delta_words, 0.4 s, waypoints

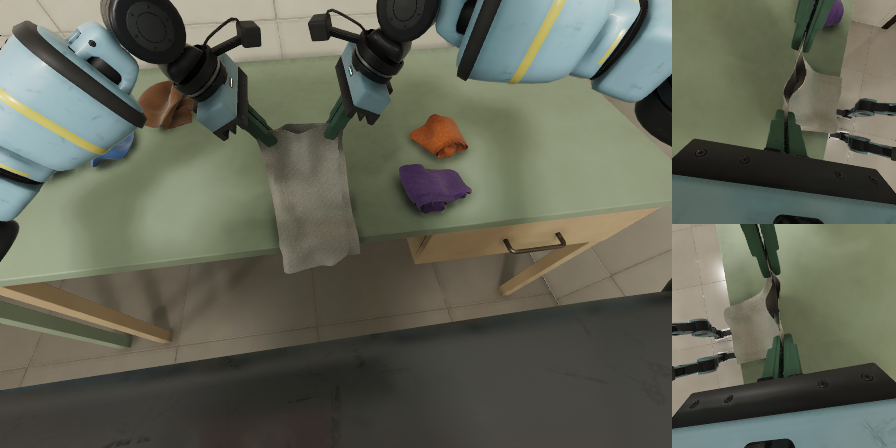R -8 320 393, -47 88 1, -15 -10 98, 3. L -116 324 379, 46 87 14, 15 8 -99, 3. Base. Head -8 58. Camera 1283, 0 85 53, 100 0 0

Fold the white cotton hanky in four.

R right 0 tipaway 0 open 3 L right 0 open 3 B500500500 E500500
